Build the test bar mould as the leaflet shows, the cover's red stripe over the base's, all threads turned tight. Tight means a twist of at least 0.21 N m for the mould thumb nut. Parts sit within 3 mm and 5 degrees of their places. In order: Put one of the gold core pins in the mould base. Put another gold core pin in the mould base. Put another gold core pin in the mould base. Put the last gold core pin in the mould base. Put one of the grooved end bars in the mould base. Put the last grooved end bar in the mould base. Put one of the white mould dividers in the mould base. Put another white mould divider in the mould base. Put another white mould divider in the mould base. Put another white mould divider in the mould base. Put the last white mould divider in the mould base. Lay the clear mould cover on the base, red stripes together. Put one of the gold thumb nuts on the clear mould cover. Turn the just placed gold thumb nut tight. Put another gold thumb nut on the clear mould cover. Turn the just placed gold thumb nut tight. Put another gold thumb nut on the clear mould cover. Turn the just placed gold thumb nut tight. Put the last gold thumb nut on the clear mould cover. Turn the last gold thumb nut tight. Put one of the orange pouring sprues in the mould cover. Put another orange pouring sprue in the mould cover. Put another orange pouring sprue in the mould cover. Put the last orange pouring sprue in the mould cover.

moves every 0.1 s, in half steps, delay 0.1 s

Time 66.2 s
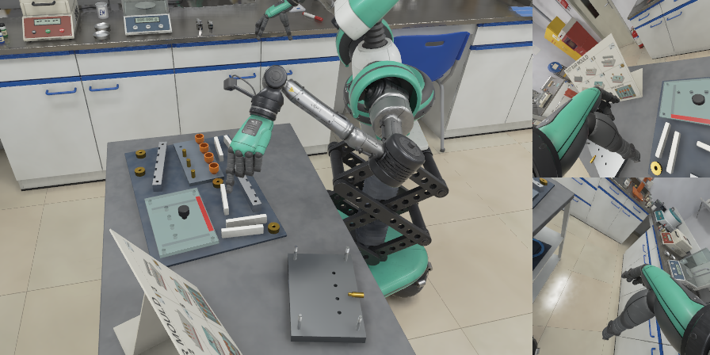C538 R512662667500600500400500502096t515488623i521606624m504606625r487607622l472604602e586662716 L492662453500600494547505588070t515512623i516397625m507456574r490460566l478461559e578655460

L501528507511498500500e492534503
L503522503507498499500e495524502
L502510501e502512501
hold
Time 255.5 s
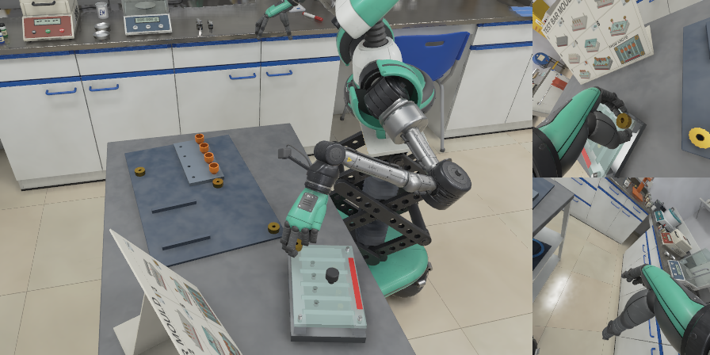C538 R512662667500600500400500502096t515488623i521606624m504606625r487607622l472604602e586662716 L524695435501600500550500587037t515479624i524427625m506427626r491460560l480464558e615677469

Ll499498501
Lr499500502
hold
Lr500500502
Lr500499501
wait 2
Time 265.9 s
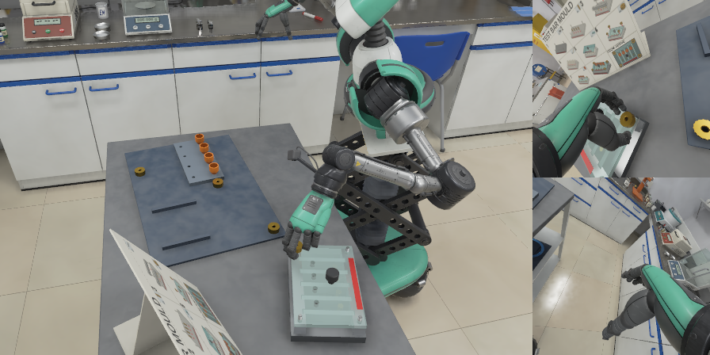C538 R512662667500600500400500502096t515488623i521606624m504606625r487607622l472604602e586662716 L525696434499600498559503581039t512479624i524426625m507425625r490460566l478461560e619679471

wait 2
Lm499500500
hold
Lt500495500i500505500m500506500
Lt500489500i500511500m500511500
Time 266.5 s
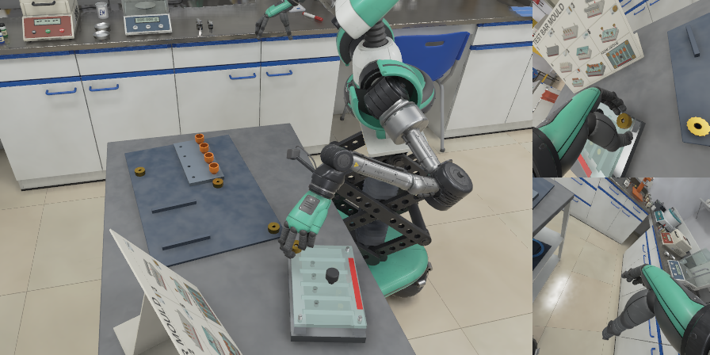C538 R512662667500600500400500502096t515488623i521606624m504606625r487607622l472604602e586662716 L524696435500600500562500579040t515481624i524426625m506425625r490460566l478461560e617679471

Lt500489500i500510500m500510500
Lt501493499i499504499m500503499r500500499l500500499
L500500500t502482494i498508497m500508496r500500497l501499498
Lt503471488i498514495m499514493l501499497
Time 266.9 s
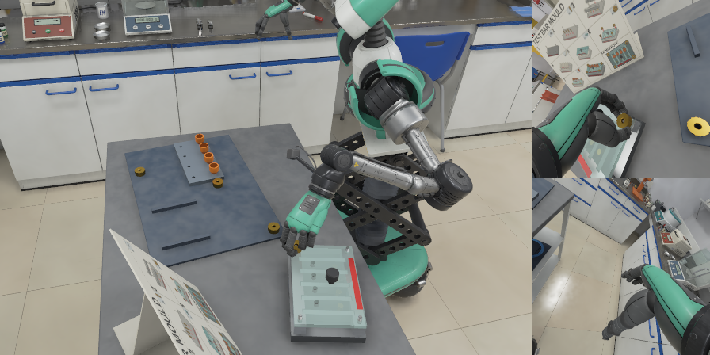C538 R512662667500600500400500502096t515488623i521606624m504606625r487607622l472604602e586662716 L524696435500600500562500579021t515471624i523435625m506434625r490460565l479461559e617679471

Lt503473490r500500497
Lt501478493i499512497m500512496r500500497l501500498
Lt501480493i498511497m500511496r500500497l500500498
Lt501480493i498510497m500510496r500500497l500500498
Lt501482495i499508498m500509497r500499497l500500498
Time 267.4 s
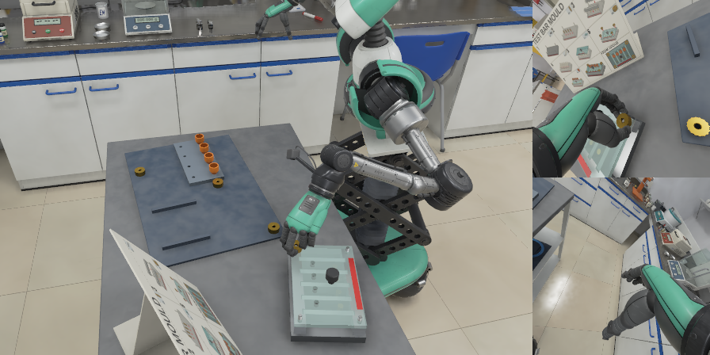C538 R512662667500600500400500502096t515488623i521606624m504606625r487607622l472604602e586662716 L524696435500600500562500579020t516470624i523436625m506435625r490460560l479460555e617679471

Lt500483495m500508497l502502502
hold
Lr500500499
Ll502502502
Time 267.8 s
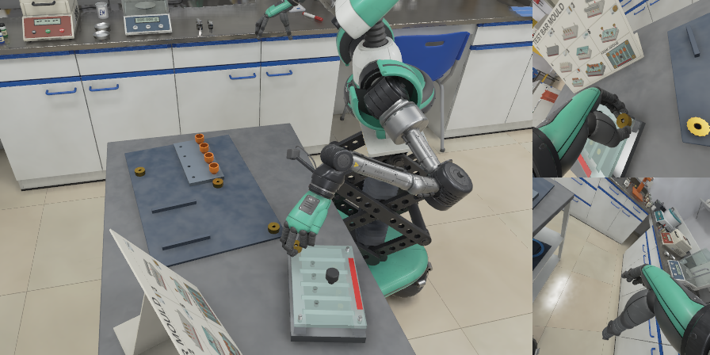C538 R512662667500600500400500502096t515488623i521606624m504606625r487607622l472604602e586662716 L524696435500600500562500579020t516471624i524436625m506435625r490459558l481463557e617679471

Ll502502502
Ll502502502
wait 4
L502500501501540498500
L501500503501578498500e513508510
L504500502500594500500
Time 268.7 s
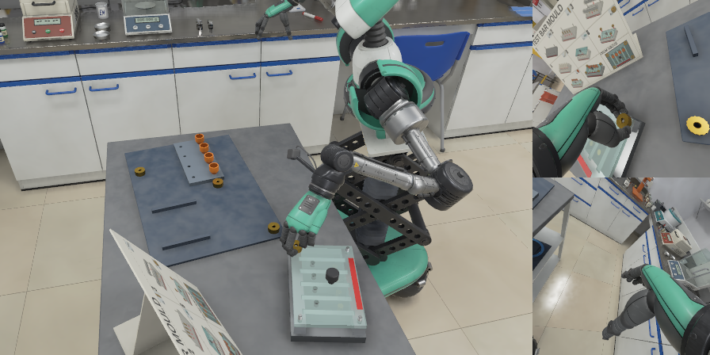C538 R512662667500600500400500502096t515488623i521606624m504606625r487607622l472604602e586662716 L524696435500600500568499573020t516470624i524436625m506435625r490459558l481465558e617679471

L504500502499592502500e495510502
L504500502499584502500
L501500503502572501500
L501500503502552501500
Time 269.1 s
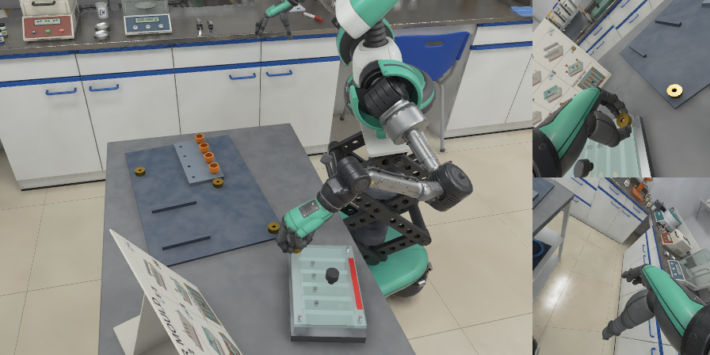C538 R512662667500600500400500502096t515488623i521606624m504606625r487607622l472604602e586662716 L524696435500600500598500520020t518470624i524434626m505435625r490459558l481465558e617680471

L500500504500534500500l499500501e483502493
L501498507500518500500t496484495m501506498
Lt495485495i499512497
Lm501505498
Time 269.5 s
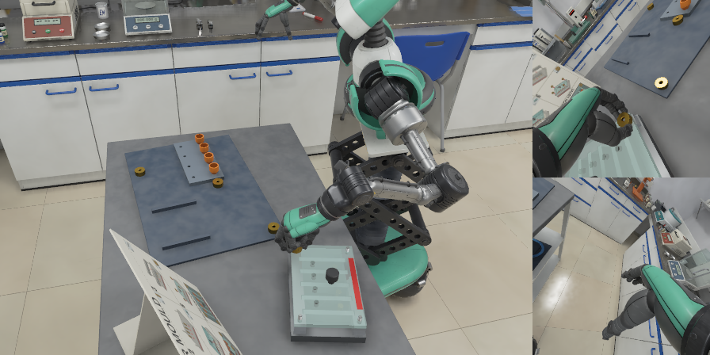C538 R512662667500600500400500502096t515488623i521606624m504606625r487607622l472604602e586662716 L524696435500600500600500494019t520469624i524433626m505436625r490459558l480465559e614680470

hold
Lt495485495
L501500507501516498500
L502500505501540498500
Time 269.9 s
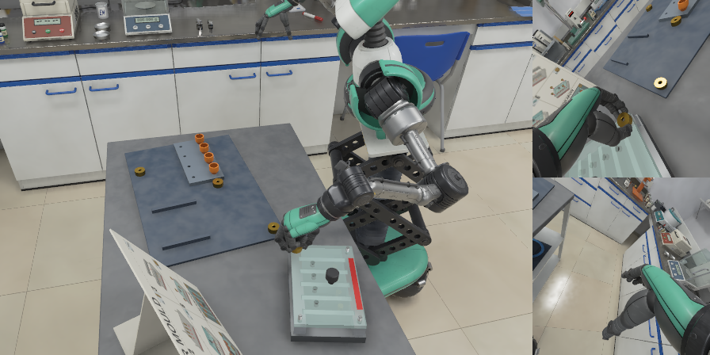C538 R512662667500600500400500502096t515488623i521606624m504606625r487607622l472604602e586662716 L524696435500600500600500493019t519469624i525433626m505436625r490459558l480465559e614679470

L500500504501560498500
L500498504500564500500
L502498505502554501500
L503498508503536499500e474490489
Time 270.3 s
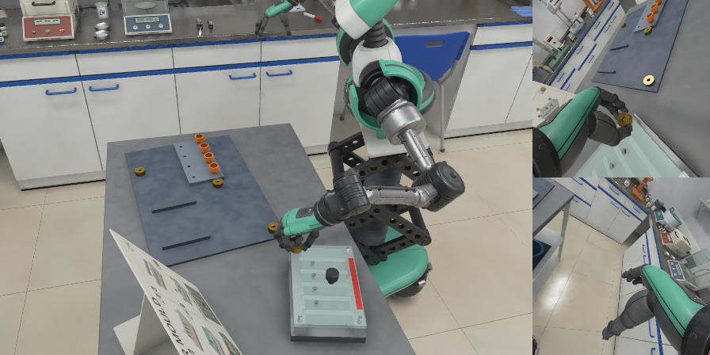C538 R512662667500600500400500502096t515488623i521606624m504606625r487607622l472604602e586662716 L524696434499600499591500458018t521468623i525433626m504437624r490459558l480465559e608675466

L503498508501520498500
Lt491487496
L504498511501506498500t490487496m502502499
hold
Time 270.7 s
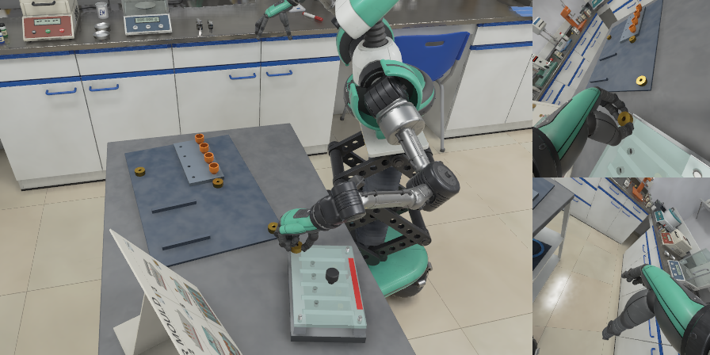C538 R512662667500600500400500502096t515488623i521606624m504606625r487607622l472604602e586662716 L524696434499600500586500448017t523468623i525433626m504438624r490459558l480465559e606674465

Lt489487496
L505498509501508498500
L505498509501534498500
L505498509501558498500e465462481
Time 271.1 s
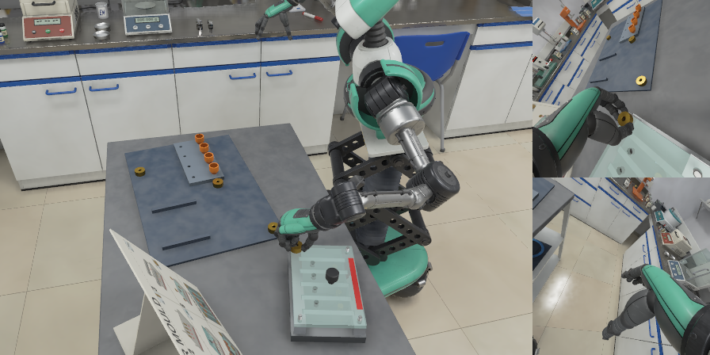C538 R512662667500600500400500502096t515488623i521606624m504606625r487607622l472604602e586662716 L524696434500600499584500446017t523468623i525433626m504438624r490459558l480465559e604673464

L505498509503554499500e472458484
L504498511503534499500e482472490
Le494490498
Lt484488496m502499499
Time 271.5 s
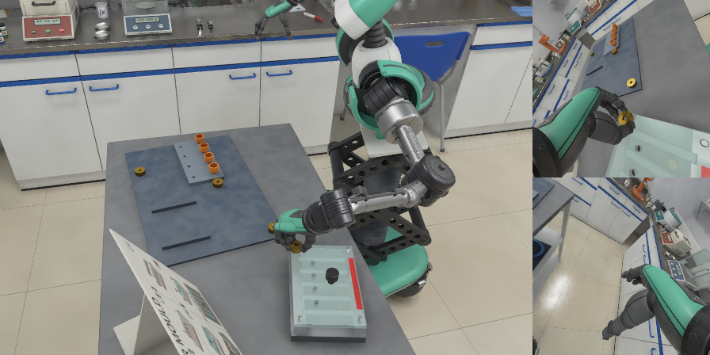C538 R512662667501600500400501502096t515488623i521606624m504606625r487607622l472604602e586662716 L523696433499600500567500425016t527467623i524432626m504441624r490459558l480465559e600668462

L508498512501506498500
Lt484489497
Lm502498500
Lt494495499i499507499m501499500
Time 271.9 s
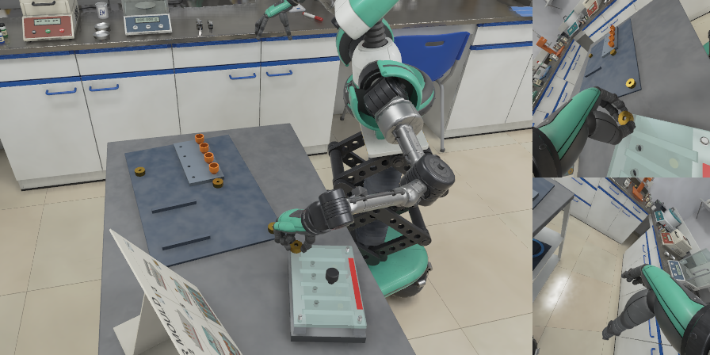C538 R512662667500600500400500502096t515488623i521606624m504606625r487607622l472604602e586662716 L523696433499600499566500425016t527467623i524431626m504441624r490459558l480465559e600667462

Lt500500499i500501500m500500499
Lt500501500i500499500m500499500
Lt499502500i500498500m500497500
Lt499502500i500498499m501496500
Lt499503500i500497499m501495500
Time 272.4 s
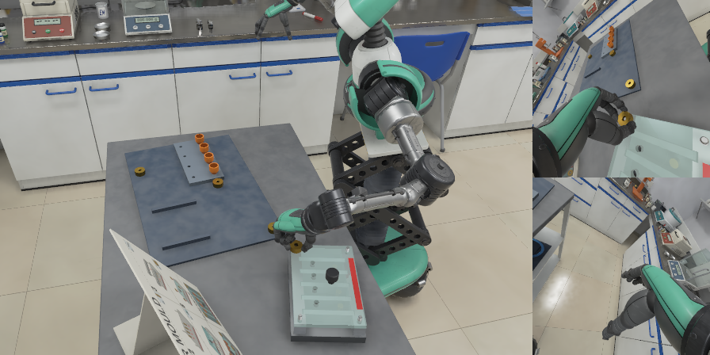C538 R512662667500600500400500502096t515488623i521606624m504606625r487607622l472604602e586662716 L524696434500600500564500423021t528469623i524430626m503437624r490459558l480465559e600667462

Lt495510501i500493499m501489500r500500502l500499500
Lt491510501i500496500m501488500r500500504l499497500
Lt491508501m503490501r500501503
Lt493504501i499501500m502497501r500500502
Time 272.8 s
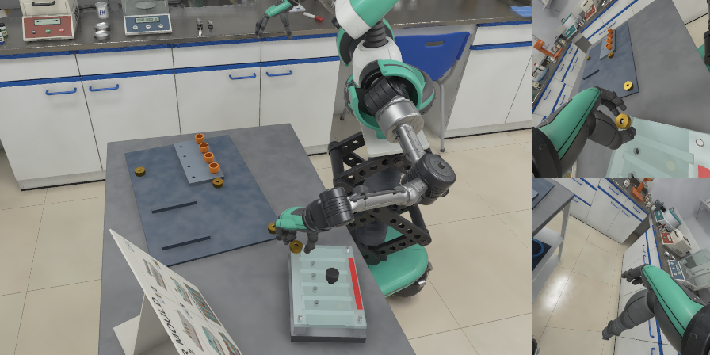C538 R512662667500600500400500502096t515488623i521606624m504606625r487607622l472604602e586662716 L525696435500600500564500423039t520479624i524424626m505425625r490459561l479463559e600667462

Lm501501501r500500502l500499500
Lt496501500
Lr500500502l501499501
Lt497501500r500500502
Lt498501500
L500498500t498500500i500501500m500501500r500500502
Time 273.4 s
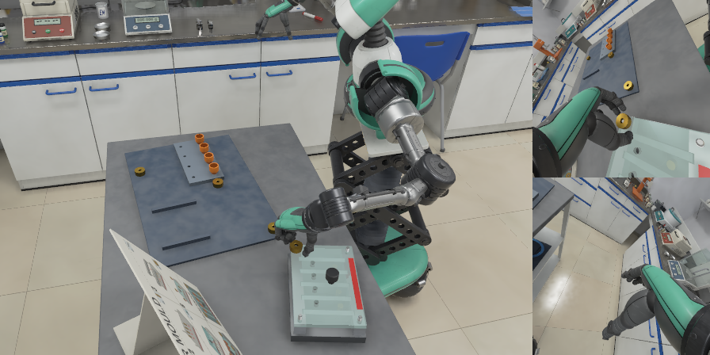C538 R512662667500600500400500502096t515488623i521606624m504606625r487607622l472604602e586662716 L524696435500600500564500423041t514481625i523425625m506426626r490459564l479461560e600667462

L501488498t499500500
L500476500t501499500
L491466507500498500500
L480464517500494500500
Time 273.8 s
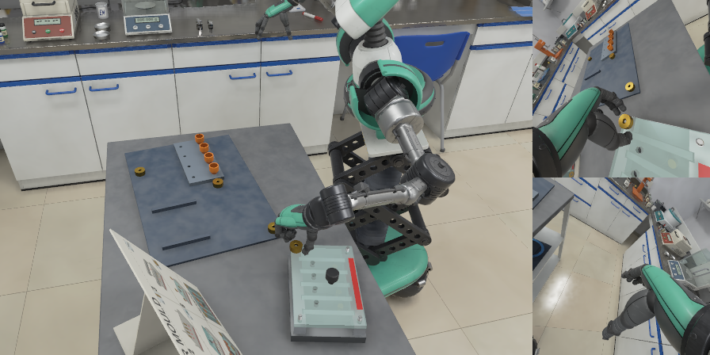C538 R512662667500600500400500502096t515488623i521606624m504606625r487607622l472604602e586662716 L524693435500600500564500423039t514481625i523426625m506426626r491460566l479461560e600667462

L458470532500488500500t501500500
L436480547500484500500
L421490558500480500500
L414494563500478500500e474492495
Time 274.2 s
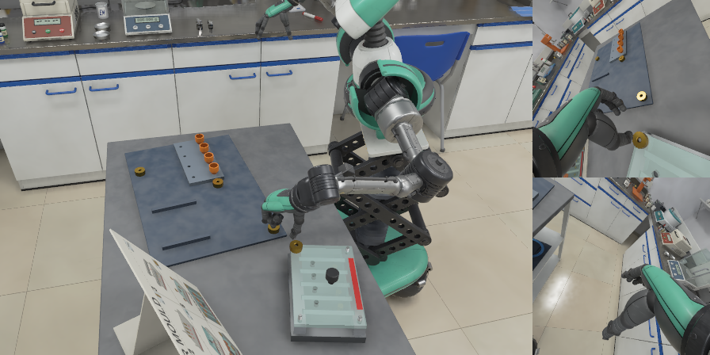C538 R512662667500600500400500502096t515488623i521606624m504606625r487607622l472604602e586662716 L513687444500600500572500430039t515480625i523426625m506426626r491459566l479461560e597664461

L413498565500476500500
L412498564501476503500
L413502565501476503500
L413502565501478503500
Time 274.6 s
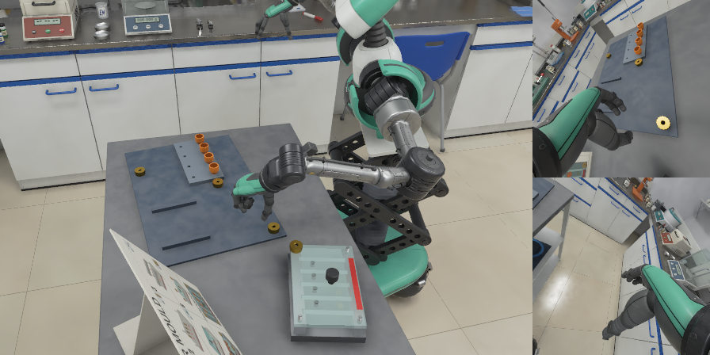C538 R512662667500600500400500502096t515488623i521606624m504606625r487607622l472604602e586662716 L495687457501600500582500443039t515480625i523426625m506426626r491459566l479461560e590660460

L413504565500478500500
L412504564499476502500
L412504564499476502500
L413506565499476502500
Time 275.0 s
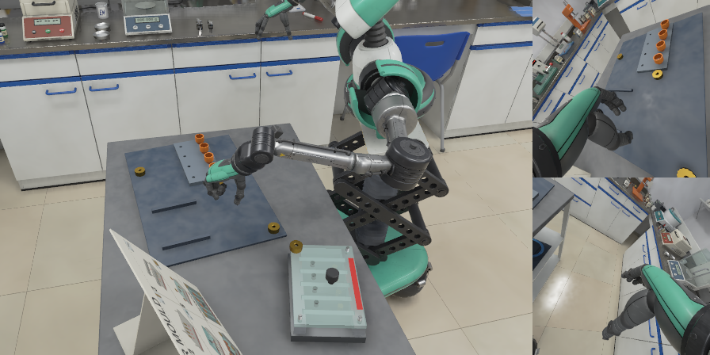C538 R512662667500600500400500502096t515488623i521606624m504606625r487607622l472604602e586662716 L478688470501600500590499457039t515480625i523426625m506426626r491459566l479461560e580653460

L413506565499476502500
L412506564499476502500
L412508563501476503500e424460526
L412510563501478503500e421460532
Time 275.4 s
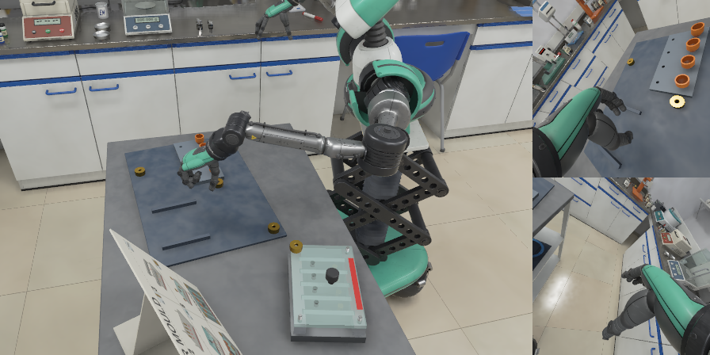C538 R512662667500600500400500502096t515488623i521606624m504606625r487607622l472604602e586662716 L463689482501600500595499470039t515480625i523426625m506426626r491459566l479461560e569647462

L412508563499478502500e421460538
L412510564499476502500e415468546
L412510564499476502500e412474554
L414514563499476502500e415478561
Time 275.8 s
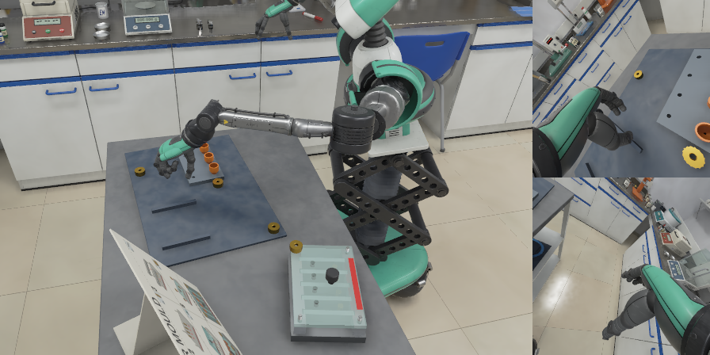C538 R512662667500600500400500502096t515488623i521606624m504606625r487607622l472604602e586662716 L443692497501600501599499487039t515480625i523426625m506426626r491459566l479461560e548638473

L414512563499476502500
L412514563499476502500
L415518561499478502500
L418520559499478502500
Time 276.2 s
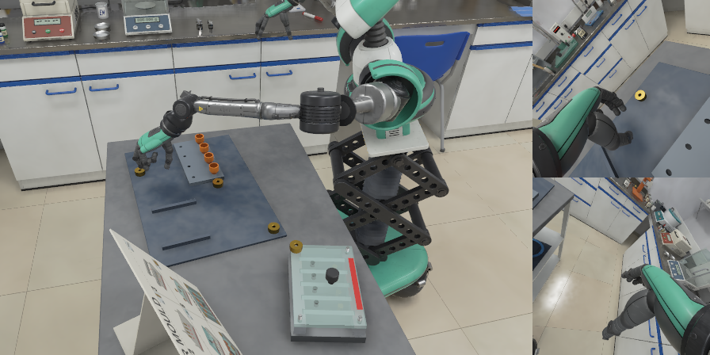C538 R513662667500600500400500502096t515488623i521606624m504606625r487607622l472604602e586662716 L428695508501600501600499501039t515480625i523426625m506426626r491459566l479461560e536636484

L431520549497482501500
L444522539497484501500
L466524523
L483526510
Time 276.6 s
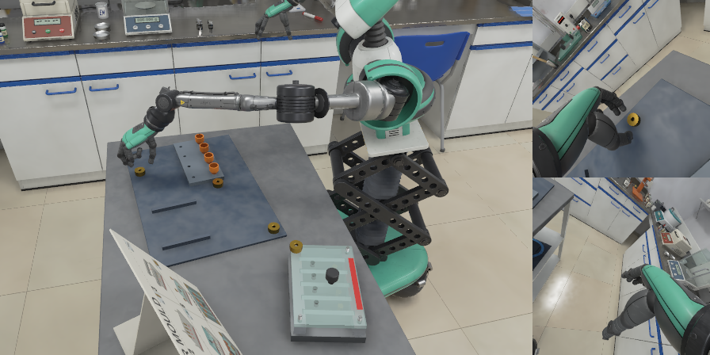C538 R512662667500600500400500502096t515488623i521606624m504606625r487607622l472604602e586662716 L415700518502600500599498514039t515480625i523426625m506426626r491459566l479461560e521642504

L494518499498498504500
hold
hold
L500498500500500500500
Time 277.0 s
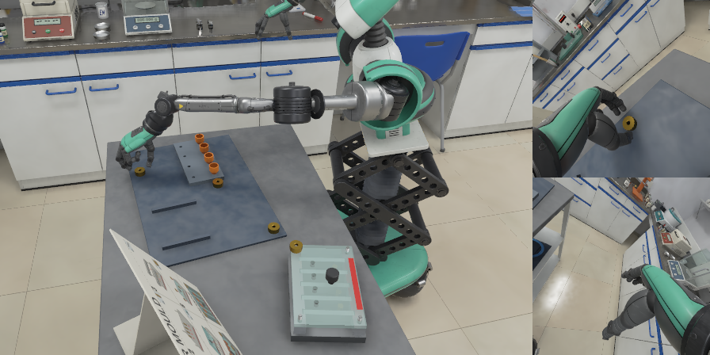C538 R512662667500600500400500502096t515488623i521606624m504606625r487607622l472604602e586662716 L414702518500600500599500514039t515480625i523426625m506426626r491459566l479461560e521643505

L500498500
hold
L501504498
L503516499
L503524499e497504501
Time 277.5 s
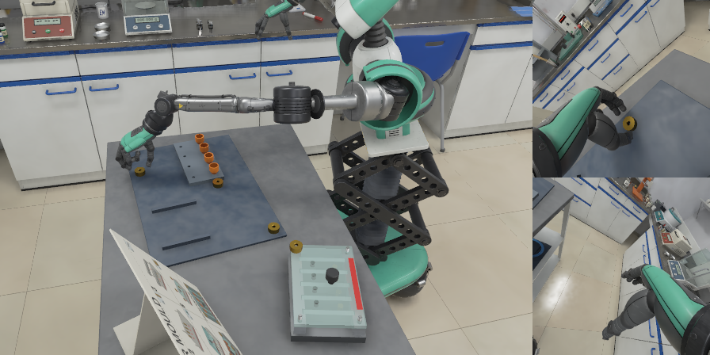C538 R512662667500600500400500502096t515488623i521606624m504606625r487607622l472604602e586662716 L414703518500600500599500514039t515480625i523426625m506426626r491459566l479461560e521644505

L500524500e498504504
L499518502
L500512500
L500506500
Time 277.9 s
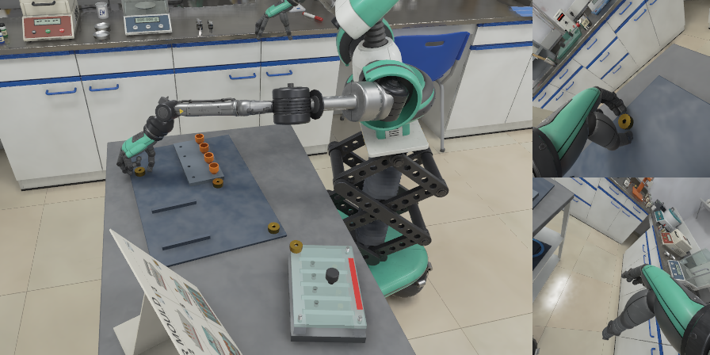C538 R512662667500600500400500502096t515488623i521606624m504606625r487607622l472604602e586662716 L414708518500600500599500514039t515480625i523426625m506426626r491459566l479461560e520645505

hold
hold
hold
Lt500495500i500506500m500505500
Li500510500
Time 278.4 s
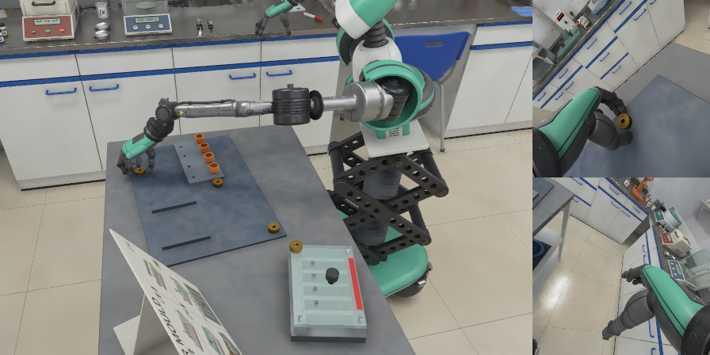C538 R512662667500600500400500502096t515488623i521606624m504606625r487607622l472604602e586662716 L414708518500600500599500514037t515480625i523428625m506428626r491459566l479461560e520645506

Lt500495500i500505500m500506500
Lt500495500i500505500m500505500
Lt500495500m500505500
Lt500495500
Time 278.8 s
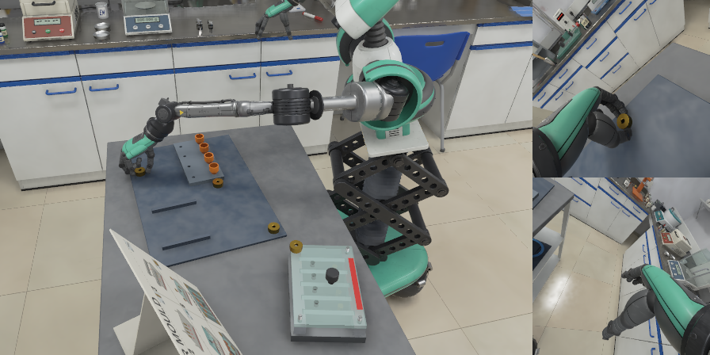C538 R512662667500600500400500502096t515488623i521606624m504606625r487607622l472604602e586662716 L414708518500600500599500514024t515474625i524435626m506435626r491459566l479461560e520645506

Lt501490497i500505498m500505498r500500499l500500498
Lt501483495i499508497m500508496r500500497l500500497
Lt501485496i499507498m500507497l501500497
Lm500507497r499500497l501500497
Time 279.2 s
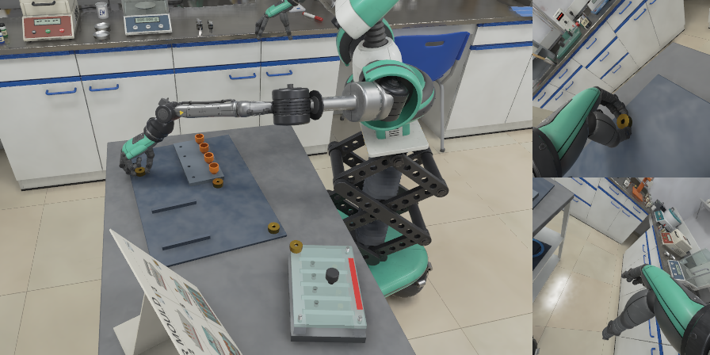C538 R512662667500600500400500502096t515488623i521606624m504606625r487607622l472604602e586662716 L414708518500600500599500514021t515472624i524437625m506436625r491460564l479461558e520645506

Lt501485496i499507498r499500497
Lt501486496i499507498r500500497l500500497
Lt501487497r500500497
Li499506499m500506498l502502502
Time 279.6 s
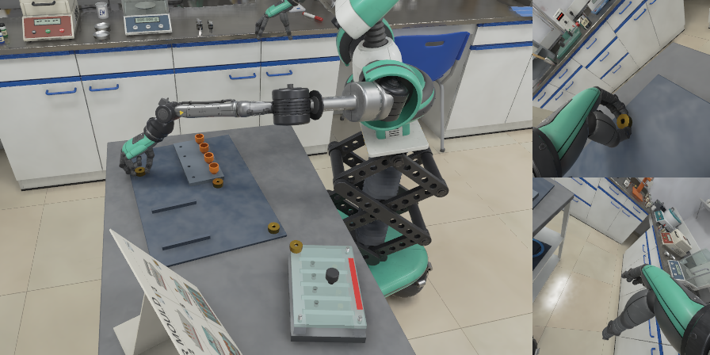C538 R512662667500600500400500502096t515488623i521606624m504606625r487607622l472604602e586662716 L414708518500600500599500514020t515472624i524437625m506436625r490460559l479461554e520645506

hold
Ll502502503
Li499506498l502502503
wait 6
L503488497
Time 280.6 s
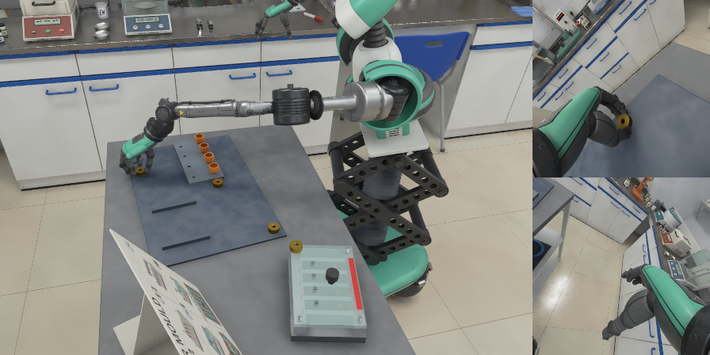C538 R512662667500600500400500502096t515488623i521606624m504606625r487607622l472604602e586662716 L414708518500600500599500514021t515472624i524437625m507436625r490460559l481465558e520645506

L509476495500502500500
L523468486500504500500
L542470479500506500500
L564474462500508500500
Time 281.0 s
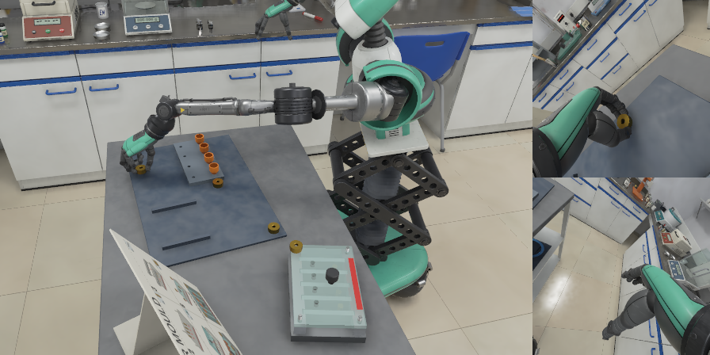C538 R512662667500600500400500502096t515488623i521606624m504606625r487607622l472604602e586662716 L417704516500600500599500513021t515472624i524437625m507436625r490460559l481465558e524641499

L581476454503510499500
L593476446503512499500
L598476444501514498500
L599478442500514500500
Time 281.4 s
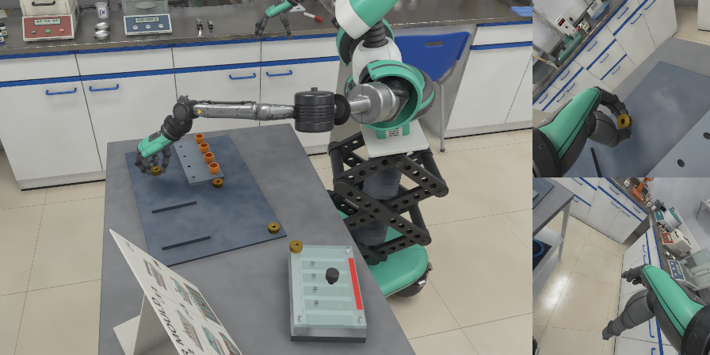C538 R512662667500600500400500502096t515488623i521606624m504606625r487607622l472604602e586662716 L433699507500600500600500506021t515472624i524437625m507436625r490460559l481465558e540637480

L599482442501514498500
L599484442501514498500
L599484442501514498500
L599484442499514497500
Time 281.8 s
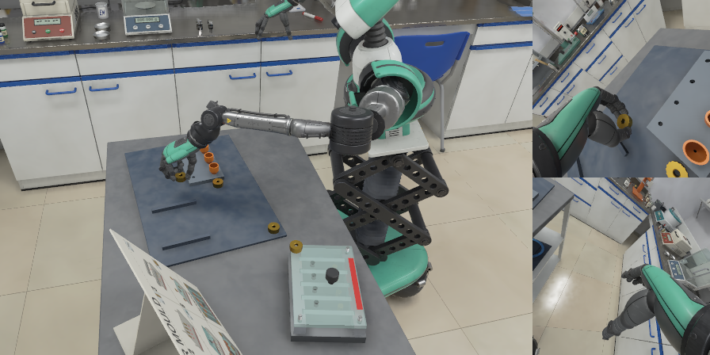C538 R512662667500600500400500502096t515488623i521606624m504606625r487607622l472604602e586662716 L450696497499600500600501497021t515472624i524437625m507436625r490460559l481465558e555641469

L599484442499514497500
L601486443501514498500
L601486441501514498500
L600486440501514498500
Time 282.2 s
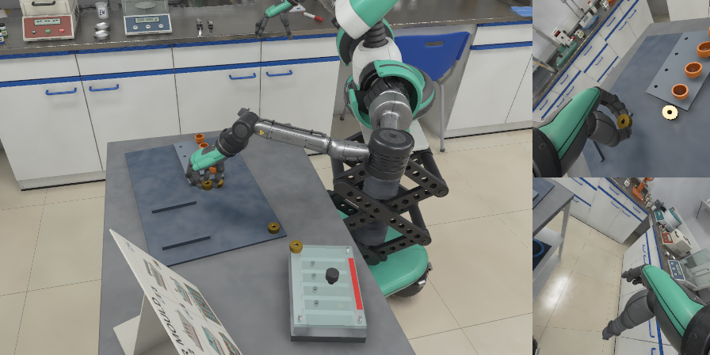C538 R512662667500600500400500502096t515488623i521606624m504606625r487607622l472604602e586662716 L472693484499600500599501487021t515472624i524437625m507436625r490460559l481465558e581654460

L599488442499514497500e584560503
L599488442501514498500e580564510
L599488442501516498500e569564517
L600490440502516496500
